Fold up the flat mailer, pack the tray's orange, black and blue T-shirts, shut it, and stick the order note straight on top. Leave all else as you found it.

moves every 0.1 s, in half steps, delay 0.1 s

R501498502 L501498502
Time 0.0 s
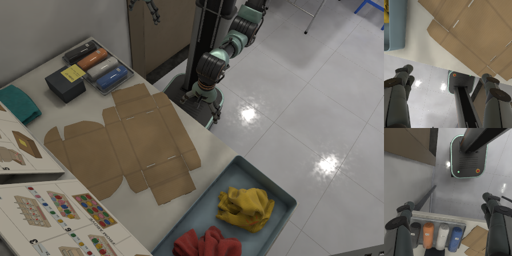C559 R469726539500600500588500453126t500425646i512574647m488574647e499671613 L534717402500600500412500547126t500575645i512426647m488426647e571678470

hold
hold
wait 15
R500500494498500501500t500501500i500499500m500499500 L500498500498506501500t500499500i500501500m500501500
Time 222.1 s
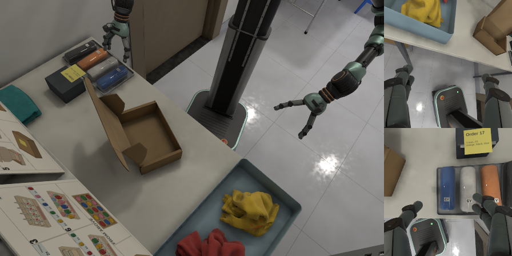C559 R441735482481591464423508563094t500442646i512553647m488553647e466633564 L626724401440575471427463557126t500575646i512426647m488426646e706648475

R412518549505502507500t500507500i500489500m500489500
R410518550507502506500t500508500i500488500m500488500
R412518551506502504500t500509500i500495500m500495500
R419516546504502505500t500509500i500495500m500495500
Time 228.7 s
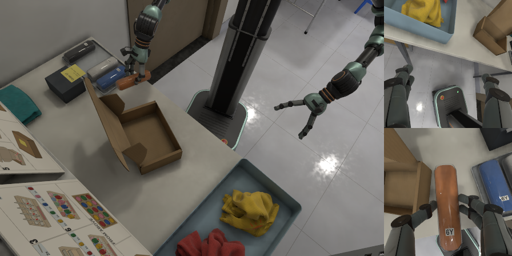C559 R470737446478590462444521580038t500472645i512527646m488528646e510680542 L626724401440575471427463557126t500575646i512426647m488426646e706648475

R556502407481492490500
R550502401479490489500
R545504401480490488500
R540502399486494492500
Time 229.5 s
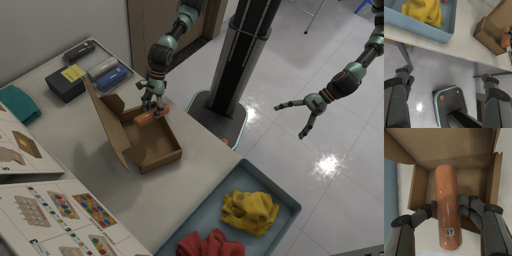C559 R490739402490583445442540571038t500472645i512527646m488528646e525683505 L626724400440575471427463557126t500575646i512426647m488426646e706648475

R524508396
R516534419
R507560446
R500560477
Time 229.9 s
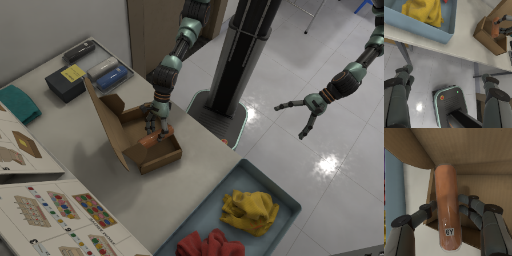C559 R495745382490583445441539571038t500472645i512527646m488528646e524676486 L626724400440575471427463557126t500575646i512426647m488426646e706648475

R499542496
R498534507
R498530507
R498530505
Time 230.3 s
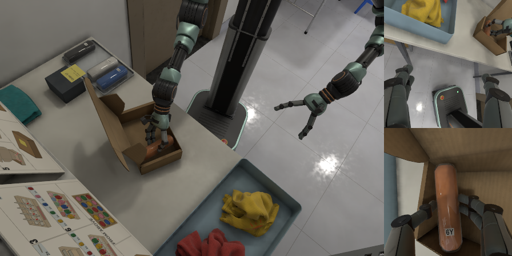C559 R495754380490583445442540571038t500472645i512527646m488528646e522673481 L626724401440575471427463557126t500575646i512426647m488426646e706648475

R498528501
R499518503m500489497
hold
hold
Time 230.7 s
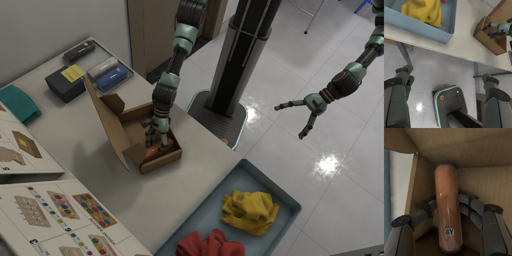C559 R495759380490583445442540571038t500472645i512526646m488527646e520671479 L626724400440575471427463557126t500575646i512426647m488426646e706648475

R500498504
hold
hold
hold
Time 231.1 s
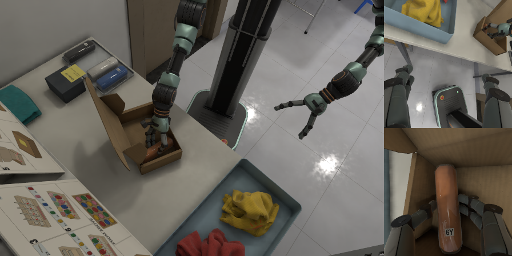C559 R495760380490583445442540571038t500472645i512526646m488527646e520671478 L626724400440575471427463557126t500575646i512426647m488426646e706648475

hold
L499498503
R497496503
hold
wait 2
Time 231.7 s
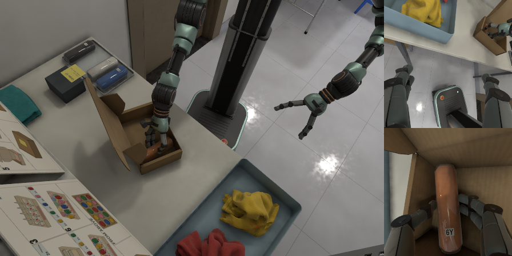C559 R495759380490583445442540571038t500472645i512526646m488527646e520671479 L626724400440575471427463557126t500575646i512426647m488426646e706648475

Rt500506499i500496499m500495499
Rt500501500i500499500m500499500
Rt500499500i500502500m500502500
Rt500498500i500503500m500503500
Rt500497500i500504500m500503500
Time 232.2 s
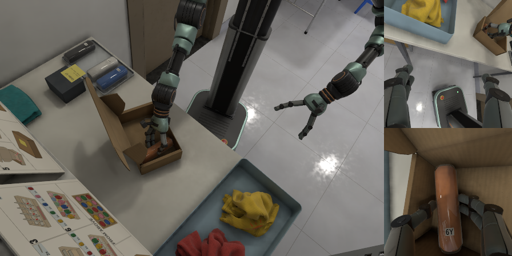C559 R495759380490583445442540571042t500470645i512528646m488529647e520671479 L626724400440575471427463557126t500575646i512426647m488426646e706648475

Rt500494500i500506500m500505500
Rt500494500m500505500
Rt500496500m500503500
R499500503t500499500
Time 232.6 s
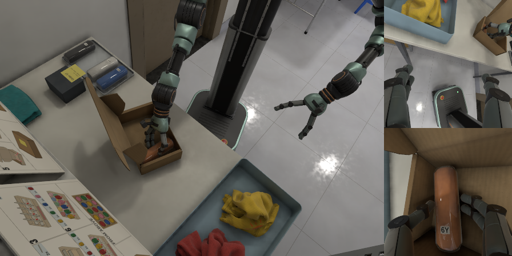C559 R495759380490583445442540571053t500464645i512533646m488534647e520671479 L626724400440575471427463557126t500575646i512426647m488426646e706648475

hold
hold
hold
R498490505
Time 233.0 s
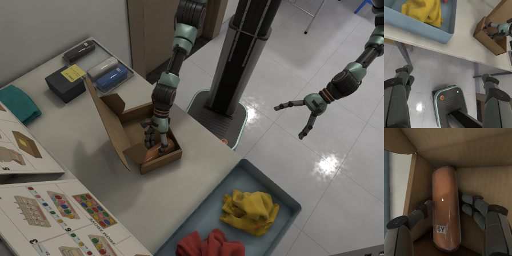C559 R495760380490583445442540571054t500464645i512534646m488535647e520671478 L626724400440575471427463557126t500575646i512426647m488426646e706648475

R498478511
R498470516
R498466518
R496466519
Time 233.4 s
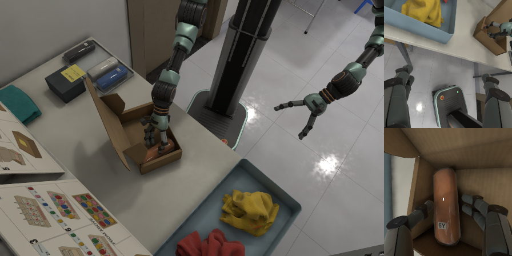C559 R494755382490583445442540571054t500464645i512534646m488535647e522675485 L626724400440575471427463557126t500575646i512426647m488426646e706648475

R496468517
R492458529503502501500
R486440553505504502500
R480434576508504505500i500501500m500501500
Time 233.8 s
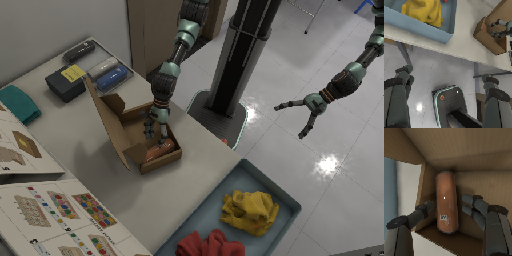C559 R493747387489584446442539572054t500464645i512534646m488535647e525679493 L626724400440575471427463557126t500575646i512426647m488426646e706648475

R472448601511504506500
R466466618511506506500
R461482627513506506500
R458488625513506506500
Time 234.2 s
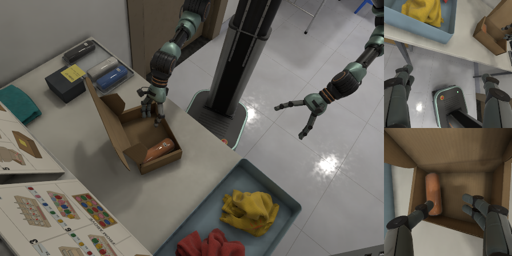C559 R487737408483587453443531576054t500464645i512535646m488535647e526684512 L626724401440575471427463558126t500575646i512426647m488426646e706648475

R456492624513506506500
R447494619511504506500
R432498612509498507500
R415502602508494505500
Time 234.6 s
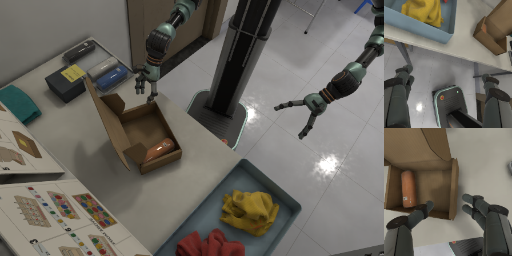C559 R478736430479589460445523580054t500464645i512535646m488535647e519684528 L626724400440575471427463557126t500575646i512426647m488426646e706649475

R408504594508492505500
R405504592508492505500
R405506592507492506500
R406506590507492506500
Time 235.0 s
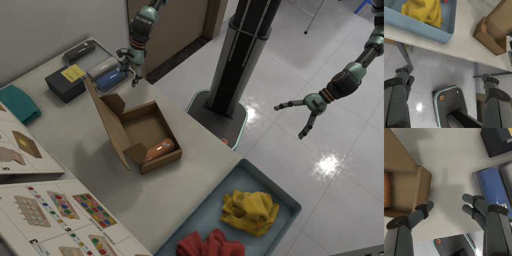C559 R457737453477591465439515578054t500464645i512535646m488535647e492670550 L626724401440575471427463557126t500575646i512426647m488426646e706649475

R406504590507492506500
R408502589507492506500
R405504592508492505500
R404506591508492505500
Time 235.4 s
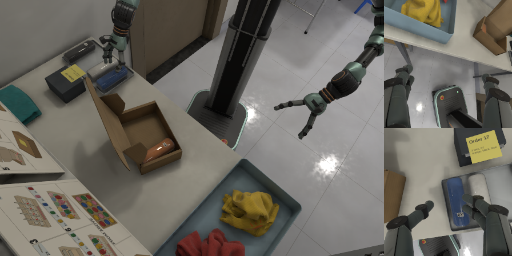C559 R440738469475591467435509575054t500464645i512535646m488535647e478656558 L626724401440575471427463558126t500575646i512426647m488426646e706649475

R406504590507492506500
R408504589507494506500
R405504592507492508500
R406504590507492508500
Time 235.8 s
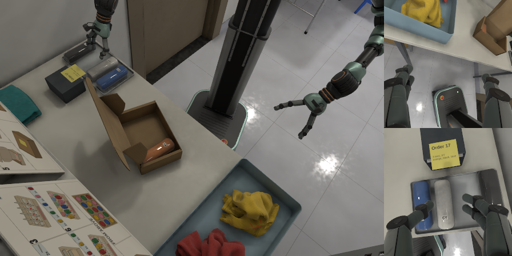C559 R417740490473592471430502571054t500464645i512535646m488535647e467638561 L626724401440575471427463558126t500575646i512426647m488426646e706649475

R407504592508492505500
R416504582507494506500
R449502552504496505500
R485500517
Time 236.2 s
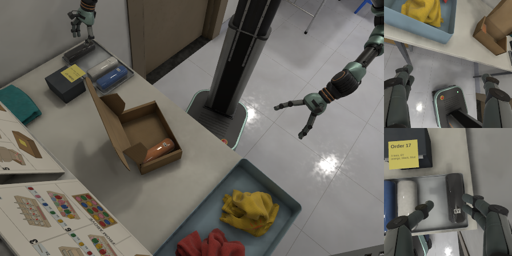C559 R398741507470592474426495568054t500464645i512535646m488535647e466638559 L626724401440575471427463558126t500575646i512426647m488426646e706649475

hold
hold
hold
hold
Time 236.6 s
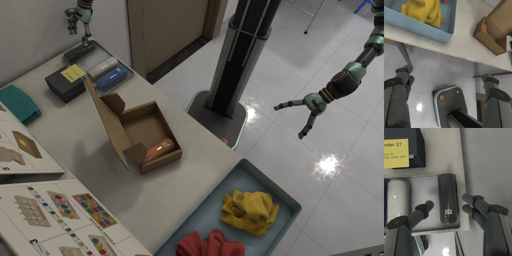C559 R397741508470592474426495567054t500464645i512535646m488535647e466638559 L626724401440575471427463558126t500575646i512426647m488426646e706649475

R503500501
R504500500
hold
hold
